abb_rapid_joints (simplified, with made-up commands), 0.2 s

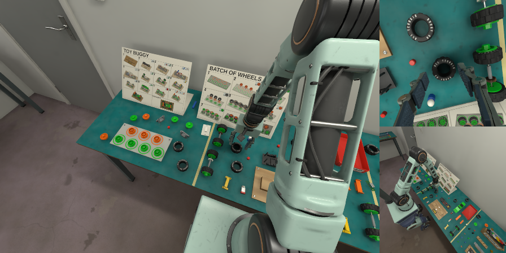R joints -13 41 -4 120 9 19 2, 432 70 66, 1 1 -100, 0 100 1, 63. Torso joints 402. Base. Camera -12 160 767, 53 20 -82, 35 -94 0
MoveAbsJ [-13.1,40.9,-3.9,120.4,9.0,18.6,1.9], v10, fine, tool0;
g_MoveTo 62.6;
Set_torso [402.0];
Set_base [0.0,0.0,0.0];

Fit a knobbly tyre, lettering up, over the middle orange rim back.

MoveAbsJ [-12.9,42.5,-3.7,119.6,8.7,18.0,1.4], v60, fine, tool0;
Set_base [0.0,0.2,0.0];
